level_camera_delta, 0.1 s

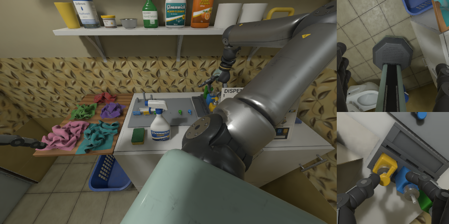R 285 382 592, -8 100 0, -67 -5 74, 37, tips 0 -28 145, 23 99 132, 0 27 147, -23 102 129. L -392 276 101, 0 100 0, 49 0 87, 126, tips 0 76 145, 23 -74 147, 0 -74 147, -23 -74 147. Base. Head -61 42. Camera 1408, 0 68 74, 100 0 0

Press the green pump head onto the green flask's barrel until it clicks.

R457478489495494507499t500500500i500504496r500500501 L500500500500500500500 B500500500
